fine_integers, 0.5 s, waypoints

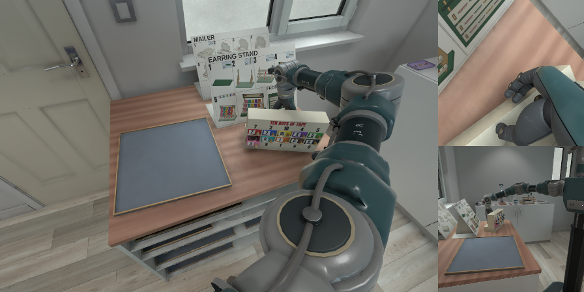R 326 -696 876, 18 45 -87, -48 -74 -48, 40, tips 15 19 125, 24 74 125, 6 74 125, -10 40 66, -22 39 60. Base. Head -50 48. Camera 103 -69 1421, 43 -51 -74, -77 -64 0
32634,-69571,87625,-25365,7163,-778,3985,1519,1944,12462,2373,7438,12517,649,7421,12527,-961,4017,6622,-2166,3927,5982,0,0,0,-8720,8330

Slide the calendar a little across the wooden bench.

32898,-70086,88243,-25277,7276,-656,4915,1519,1444,12462,2373,7938,12517,573,7842,12445,-964,3990,6588,-2132,3928,5943,13,7,1,-8715,8331
